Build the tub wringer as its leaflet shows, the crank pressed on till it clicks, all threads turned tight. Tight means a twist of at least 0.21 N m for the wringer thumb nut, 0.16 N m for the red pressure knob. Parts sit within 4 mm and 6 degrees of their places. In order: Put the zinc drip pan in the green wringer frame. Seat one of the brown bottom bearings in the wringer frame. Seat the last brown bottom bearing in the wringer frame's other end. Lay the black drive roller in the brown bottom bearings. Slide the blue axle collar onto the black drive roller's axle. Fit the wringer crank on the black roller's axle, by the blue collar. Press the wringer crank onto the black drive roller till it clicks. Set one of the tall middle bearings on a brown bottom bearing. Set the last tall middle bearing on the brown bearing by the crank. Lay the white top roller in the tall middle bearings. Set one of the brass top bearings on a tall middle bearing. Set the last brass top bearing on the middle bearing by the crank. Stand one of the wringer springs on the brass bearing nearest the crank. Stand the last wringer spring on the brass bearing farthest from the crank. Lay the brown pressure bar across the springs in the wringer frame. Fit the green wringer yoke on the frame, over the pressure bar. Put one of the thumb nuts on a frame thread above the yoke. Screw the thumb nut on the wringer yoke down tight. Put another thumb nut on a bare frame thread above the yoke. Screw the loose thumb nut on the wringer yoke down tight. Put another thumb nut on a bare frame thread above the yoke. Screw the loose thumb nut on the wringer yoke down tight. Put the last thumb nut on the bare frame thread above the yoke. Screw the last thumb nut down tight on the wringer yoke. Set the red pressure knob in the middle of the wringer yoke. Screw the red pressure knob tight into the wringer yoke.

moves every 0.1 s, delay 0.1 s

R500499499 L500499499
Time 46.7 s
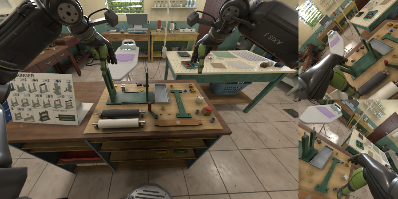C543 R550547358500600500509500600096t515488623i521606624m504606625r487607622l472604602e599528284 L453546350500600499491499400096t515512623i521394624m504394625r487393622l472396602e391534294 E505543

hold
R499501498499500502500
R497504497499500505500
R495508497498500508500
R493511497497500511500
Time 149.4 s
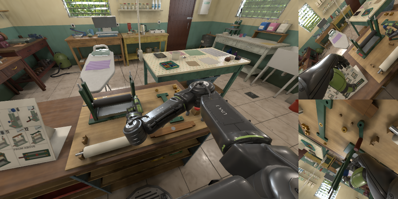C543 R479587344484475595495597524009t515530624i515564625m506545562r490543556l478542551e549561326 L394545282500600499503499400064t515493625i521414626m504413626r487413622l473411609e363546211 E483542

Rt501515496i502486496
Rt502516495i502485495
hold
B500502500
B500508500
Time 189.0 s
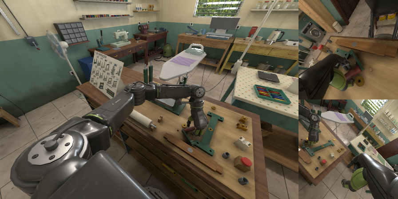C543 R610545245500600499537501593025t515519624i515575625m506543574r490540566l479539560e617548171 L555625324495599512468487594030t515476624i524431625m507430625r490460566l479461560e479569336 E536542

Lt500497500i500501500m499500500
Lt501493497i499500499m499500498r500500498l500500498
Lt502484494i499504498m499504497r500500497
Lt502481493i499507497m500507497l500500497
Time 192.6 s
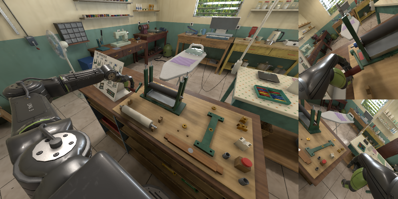C543 R610545245500600499537501593025t515519624i515575625m506543574r490540566l479539560e617548170 L461607396511599506461510409016t515468623i523437625m506436624r490457556l478458550e393554313 E536542

L508498522499496500500
L507495511
hold
hold
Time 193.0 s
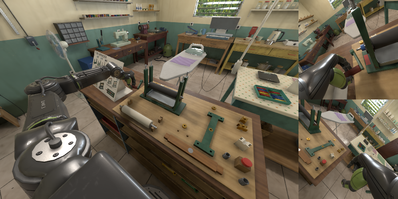C543 R610545245500600499537501593025t515519624i515575625m506543574r490540566l479539560e617548170 L463607404511599504467508406016t515468623i523437625m506436624r490457556l478458550e400557320 E536542

hold
L500499499
hold
L501499499
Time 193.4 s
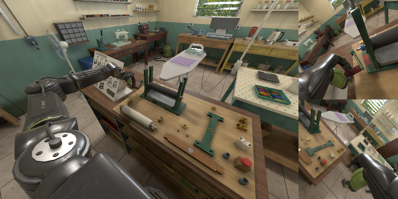C543 R610545245500600499537501593025t515519624i515575625m506543574r490540566l479539560e617548170 L464607404511599505467508406016t515468623i523437625m506436624r490457556l478458550e400557321 E536542

L501498499
hold
L500498499i499509497m499510496
hold
hold
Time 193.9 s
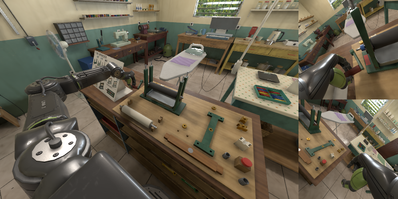C543 R610545245500600499537501593025t515519624i515575625m506543574r490540566l479539560e617548170 L464607404511599505467508406016t515468623i523437625m506436624r490457556l478458550e401557321 E536542

Re502505506 L501500497500499497500e498506498
L502501496500498495500
L502501495
L502497496
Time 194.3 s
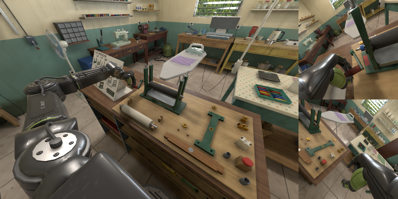C543 R610543245500600499537501593025t515519624i515575625m506543574r490540566l479539560e618548171 L464606403515599505468509406016t515468623i523437625m505436624r490457556l478458550e400557320 E536542

L503499496
L504499496
L504499495
L503498496
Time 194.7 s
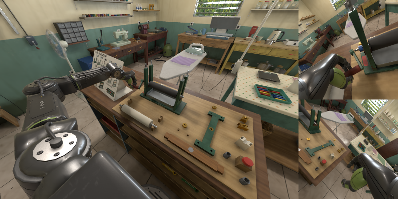C543 R610543245500600499537501593025t515519624i515575625m506543574r490540566l479539560e618548172 L466606402515599505469510406016t515468623i523437625m505436624r490457556l478458550e400557320 E536542

L502498498t500483495
L502498500
L502497502501501499500
L501496503501503500500
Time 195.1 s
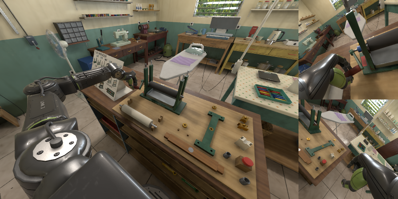C543 R610543245500600499537501593025t515519624i515575625m506543574r490540566l479539560e618548172 L467607402515599505469510406016t514468624i523437625m505437624r490457556l478458550e400557320 E536542

L498496505501507501500
L497497507502511502500
L497496508503513503500
L497496507503514503500
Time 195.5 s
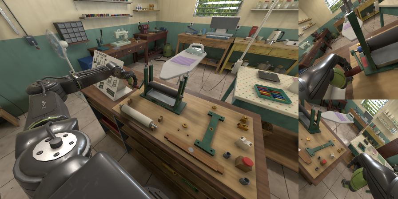C543 R610543245500600499537501593025t515519624i515575625m506543574r490540566l479539560e618548172 L466606405514599505459511409016t513469624i523438624m505437624r490457556l478458550e401557321 E536542

L497496507502514503500
L497497506502512502500
L500498502502507501500
L500499498
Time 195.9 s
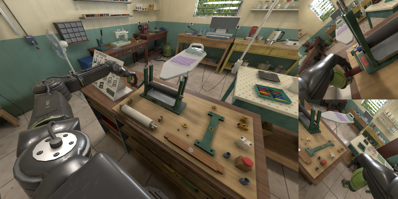C543 R610543245500600499537501593025t515519624i515575625m506543574r490540566l479539560e618548172 L465605408512599505442511420016t513469624i523438624m505437624r490457556l478458550e404558323 E536542

L501498496t502482494
L500498497500500500500
hold
hold
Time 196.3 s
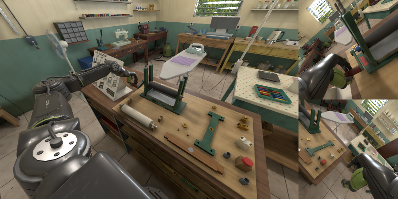C543 R610543245500600499537501593025t515519624i515575625m506543574r490540566l479539560e618548172 L466605408511599506440512421016t514469624i523437624m505437624r490457556l478458550e404558323 E536542

hold
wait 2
L499497498
hold
hold
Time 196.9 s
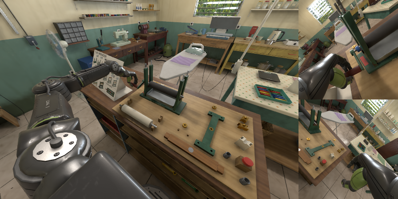C543 R610543245500600499537501593025t515519624i515575625m506543574r490540566l479539560e618548171 L465605408511599506440511421016t514469624i523437624m505437624r490457556l478458550e403558323 E536542

hold
L500500499503502499500
L501500500504503498500
L502496499499502501500
L502493498494501504500
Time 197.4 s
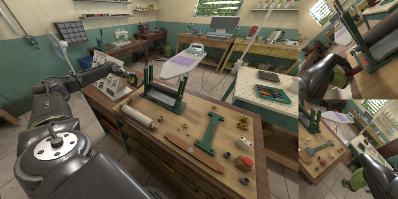C543 R610543245500600499537501593025t515519624i515575625m506543574r490540566l479539560e618548171 L466606408512599509438515423016t514469624i523437624m505437624r490457556l478458550e403558323 E536542

L503497497499500501500
L503502496505500496500
L503500496504500497500
L503497497500500500500
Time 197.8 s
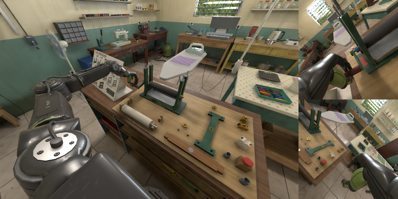C543 R610543245500600499537501593025t515519624i515575625m506543574r490540566l479539560e617548171 L466606407512599508438513423016t514469624i523437624m505437624r490457556l478458550e403558323 E536542

L503500497503501498500
L502505498510501493500
L501507498514500490500
L501507499514500489500
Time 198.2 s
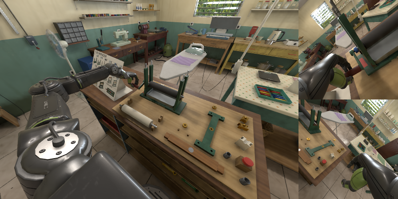C543 R610543245500600499537501593025t515519624i515575625m506543574r490540566l479539560e618548171 L468607407516598514438521424016t514469624i523437624m505437624r490457556l478458550e401558321 E536542

L502507499514501489500
L503507500514501489500
L504505500511500492500
L503502500507500495500
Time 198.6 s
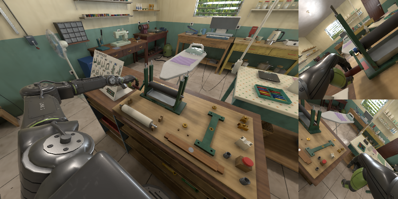C543 R610543245500600499537501593025t515519624i515575625m506543574r490540566l479539560e618548172 L469611408532589533443546432016t515469624i523437624m505438624r490457556l478458550e397559317 E536542

L503501500506500496500
L504501500506501496500
L502501500505500495500
L498500500504499496500t500490497i500504499m500503498e498518493
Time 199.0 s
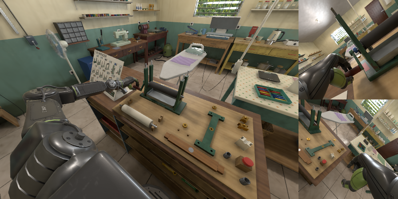C543 R610543245500600499537501593025t515519624i515575625m506543574r490540566l479539560e618548172 L470613409537583541446555436016t514470624i523438624m505438624r490457556l478458550e397564316 E536542

Lt500499500i500499500m500499500
L499498499t500502500i500498500m500498500
Lt500504500i500496500m500496500
Lt500508499i500492500m500492500r500501502l500501501
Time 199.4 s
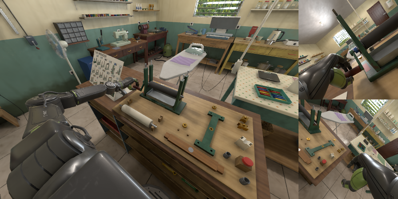C543 R610543245500600499537501593025t515519624i515575625m506543574r490540566l479539560e618548172 L470613409539580545449559438020t514471624i523436625m505436624r490457556l478458550e396569314 E536542

Lt500508500i500494501m501493501r500500504l501503503
Lt501505500i500496500r500501504l500502504
Li500498501r500502506l501502504
Lr500502505l501501505
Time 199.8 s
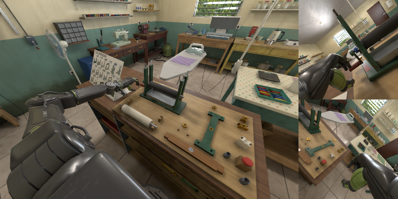C543 R610543245500600499537501593025t515519624i515575625m506543574r490540566l479539560e618548172 L469613409539580545449559438035t515479624i523429625m506429625r490458559l478460553e396569314 E536542

Lm500499500r500500503
Lr500500502l500499503
L500498499r500500502l500500501
Ll500500501
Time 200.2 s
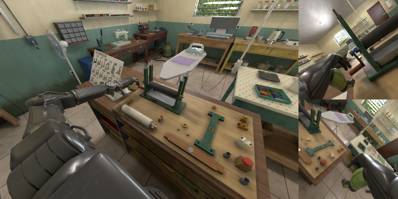C543 R610543245500600499537501593025t515519624i515575625m506543574r490540566l479539560e618548172 L469613409539580544449559438036t515479624i523428626m506428625r490459564l479461558e396569314 E536542

hold
hold
hold
hold
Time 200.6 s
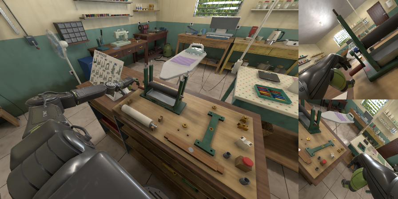C543 R610543245500600499537501593025t515519624i515575625m506543574r490540566l479539560e618548172 L470613409539580544449559438036t515479624i523428626m506428625r490459566l479461559e396569314 E536542

hold
hold
hold
L499498498
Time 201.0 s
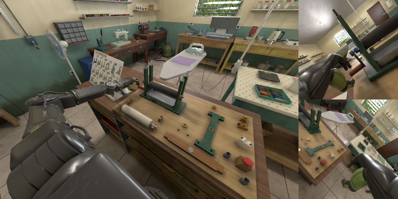C543 R610543245500600499537501593025t515519624i515575625m506543574r490540566l479539560e618548172 L469613409539580544449559438036t515479624i523428626m506428625r490459566l479461559e396569314 E536542

L496492495
L493486492
L492483490
L493484490
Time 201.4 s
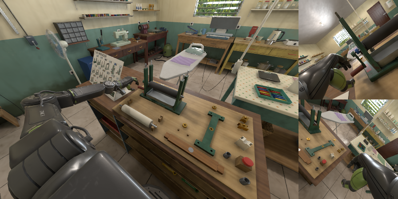C543 R610543245500600499537501593025t515519624i515575625m506543574r490540566l479539560e618548172 L468610408539580545449559438036t515479624i523428626m506428625r490459566l479461559e394566313 E536542

L496488493
hold
hold
hold
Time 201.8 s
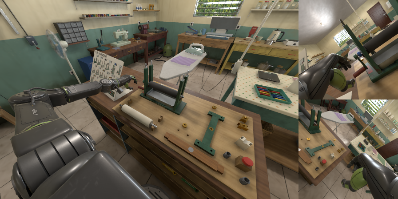C543 R610543245500600499537501593025t515519624i515575625m506543574r490540566l479539560e618548172 L466606406539580545449559438036t515479624i523428626m506428625r490459566l479461559e392562311 E536542

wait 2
Li500499500
Lt500505501i500493501m500506497
Lt500516502i497482501m499518485
Lt500525501i495474500m499527466
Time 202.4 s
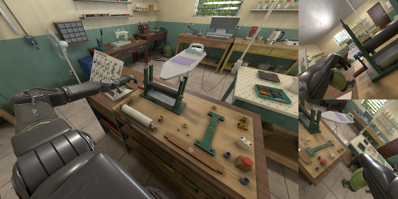C543 R610543245500600499537501593025t515519624i515575625m506543574r490540566l479539560e618548172 L466606406539580544449559438039t515482625i523423627m506431623r490459566l479461559e392562311 E536542

Lt500526498i495475497m500522460
Lt500518497i494485496m501508471
Li496494498m501500485
Lm501500492
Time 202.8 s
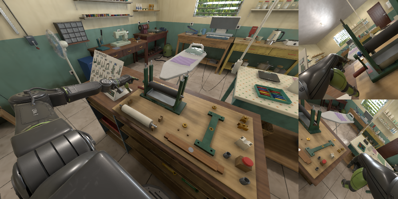C543 R610543245500600499537501593025t515519624i515575625m506543574r490540566l479539560e618548172 L466606406539580544449559438068t515510624i516397625m506456580r490459566l479461559e392562311 E536542

hold
hold
hold
hold
Le500506499
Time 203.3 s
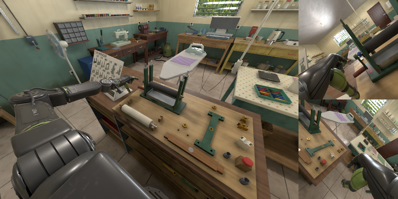C543 R610543245500600499537501593025t515519624i515575625m506543574r490540566l479539560e618548172 L466606406539580544449559438071t515512623i515394624m507457574r490459566l479461559e392562311 E536542

hold
Le500509498
L500498499501500500500
Le500511497
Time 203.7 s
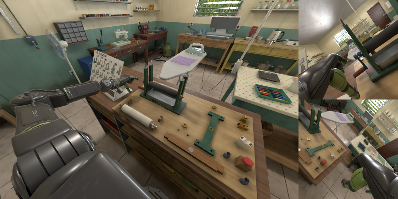C543 R610543245500600499537501593025t515519624i515575625m506543574r490540566l479539560e618548172 L466606405539581544449559438071t515512623i515394624m507457574r490459566l479461559e392564310 E536542

Le500513496
Le501517496
Le503524495
Le505531493
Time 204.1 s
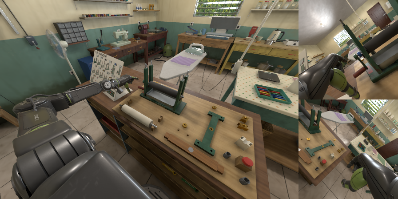C543 R610543245500600499537501593025t515519624i515575625m506543574r490540566l479539560e618548172 L466606406539580545449560438071t515512623i515394624m507457574r490459566l479461559e392570309 E536542

Le509537492
L499499499e514541492
Le519543493
Le523542494
